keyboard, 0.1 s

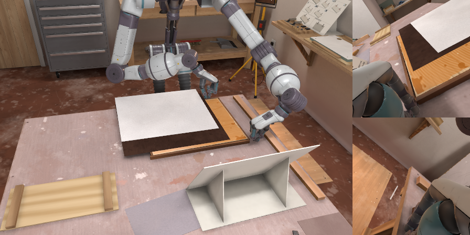R 201 895 1490, -1 97 -24, 100 2 4, 0, tips 20 46 152, 27 62 154, 9 55 85. L 392 891 1106, -5 100 6, 95 3 30, 0, tips 17 -54 149, 30 -60 154, 9 -55 84. Base. Camera 1678, 1 57 82, 100 -2 0

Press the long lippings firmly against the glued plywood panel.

L> a3 s1 thumb -2 8 3 index -1 -8 4 middle 0 0 -1
